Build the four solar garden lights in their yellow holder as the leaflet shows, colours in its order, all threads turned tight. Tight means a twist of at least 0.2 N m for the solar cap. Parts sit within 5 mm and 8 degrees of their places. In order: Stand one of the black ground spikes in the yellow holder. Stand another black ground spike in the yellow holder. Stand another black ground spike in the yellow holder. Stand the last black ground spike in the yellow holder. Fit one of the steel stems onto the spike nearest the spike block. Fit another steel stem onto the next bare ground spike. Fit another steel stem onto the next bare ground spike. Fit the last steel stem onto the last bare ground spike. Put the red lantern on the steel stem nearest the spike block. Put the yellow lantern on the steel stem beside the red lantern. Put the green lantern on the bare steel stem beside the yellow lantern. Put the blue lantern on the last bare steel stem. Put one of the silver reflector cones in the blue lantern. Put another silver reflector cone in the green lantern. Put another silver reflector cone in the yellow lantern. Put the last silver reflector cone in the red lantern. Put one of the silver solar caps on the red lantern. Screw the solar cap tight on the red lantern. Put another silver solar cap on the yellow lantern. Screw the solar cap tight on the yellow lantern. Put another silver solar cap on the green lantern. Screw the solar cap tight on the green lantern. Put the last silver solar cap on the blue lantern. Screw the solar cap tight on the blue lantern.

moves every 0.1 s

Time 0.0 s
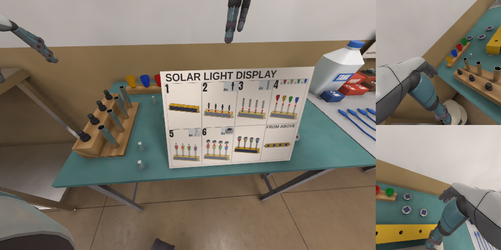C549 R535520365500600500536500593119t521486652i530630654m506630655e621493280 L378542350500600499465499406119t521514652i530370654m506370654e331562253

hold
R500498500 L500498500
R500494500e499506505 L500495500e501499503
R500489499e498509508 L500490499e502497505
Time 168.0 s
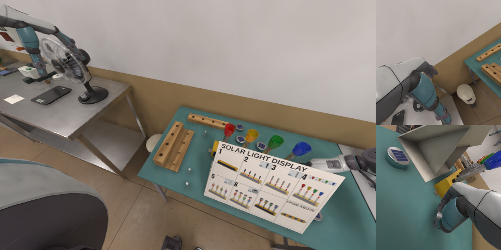C549 R659664321503593536400500507010t522536653i523579655m509556578e665564208 L387548372501600499465500406119t521514652i530370654m506370654e343578282

R502502494519504499500
R502503494518504498500
R503504495518504498500e499496473
R502504495519504498500e499497475
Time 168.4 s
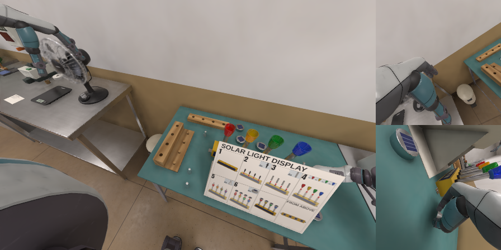C549 R660665320508581559401501513010t522536653i523579655m509556578e665563196 L387548372501600499465500406119t521514652i530370654m506370654e343578283

R502506494519504498500
R502507495517504497500
R503504497511503498500
hold
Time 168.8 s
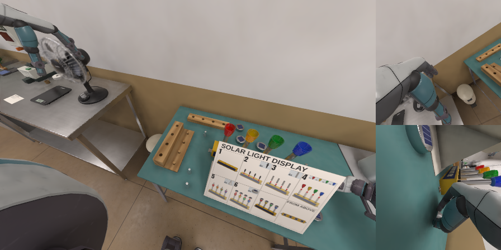C548 R661666319513568572402500517010t522536653i523579655m509556578e664563188 L386547372501600499465500406119t521514652i530370654m506370654e343577283

hold
hold
R499502500
R500503499t501506499i501494499
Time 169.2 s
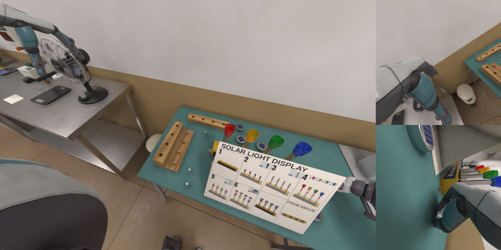C549 R661666319513567573402500517010t522536653i523578655m509556578e664563187 L386548372501600499465500406119t521514652i530370654m506370654e343577282

R500503499t500502500i500498500
Rt500499500i500501500
hold
Ri500502500
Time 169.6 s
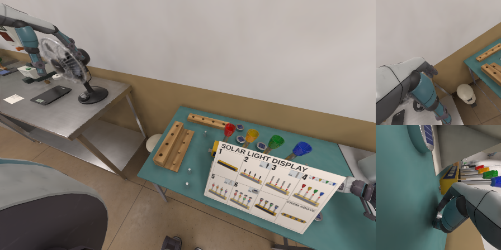C549 R661666319513567573402500517013t521534653i523579655m509556578e664563187 L386548372501600499465500406119t521514652i530370654m506370654e343577282

Rt500499500
Rt500497500i499504500
Rt500494500i499509500m500499503
Ri499510500m500499505
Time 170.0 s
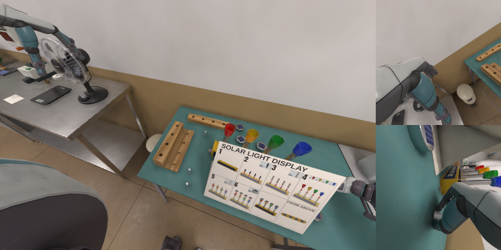C549 R661666319513567573402500517018t521530653i523583654m509555580e664563187 L386548372501600499465500406119t521514652i530370654m506370654e343577282

Rt500497500i499510500m500501509
R499500500i499508500m500500508
R499491500i499506501m500500508e499499495
R500481500t500501500m500499506e499495490
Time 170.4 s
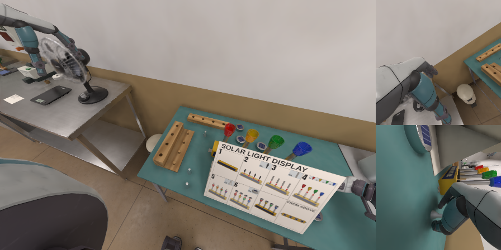C549 R661664319513567573402500517025t521528653i522593655m509554590e664564186 L386548372501600499465500406119t521514652i530370654m506370654e343577282

R501476500t500505500i500496500m500500503e499492488
R500476500499501500500t500501500i500498500m500500502e500492491
R500480501493504503500t500503500i501495500
R500486502486507506500t500503500i501495500
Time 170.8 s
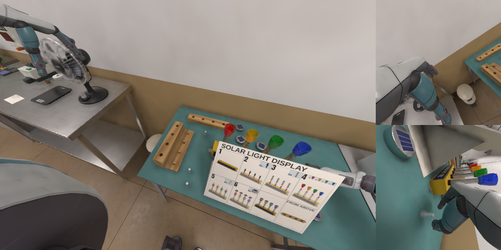C548 R661655319514573567402499522020t521531653i522589655m509554593e664560184 L387548372501600499465500406119t521514652i530370654m506370654e343577283

R500489505482509508500
R500492505479510509500i500495500
R500493504478511509500t500501500i500495500
R500493504478511509500t500501500i500497500
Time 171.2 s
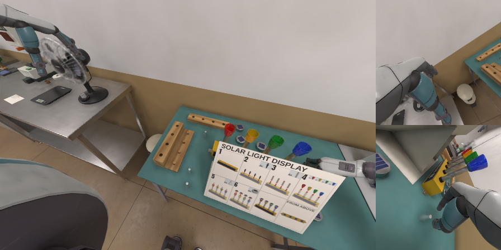C549 R661652319512591540407496537014t521534653i523583655m509554593e665559189 L387548372501600499465500406119t521514652i530370654m506370654e343577282

R501495504478512509500t500499500
R501497505478512510500t500501500i500498500
R501500504478511510500t501504499i501495499m500500498e501505531
R501502504479510509500t500501500i500499500m499500500
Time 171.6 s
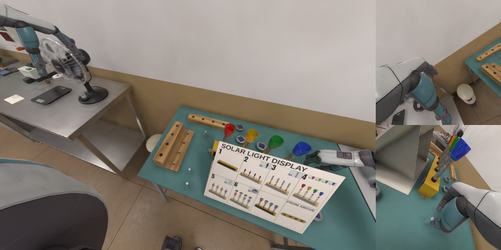C549 R661652320502600508415497553011t522536653i523580654m509554592e666561200 L387548372501600499465500406119t521514652i530370654m506370654e343577283

R501501503486507505500m500500501
R500502501m500500501
hold
hold
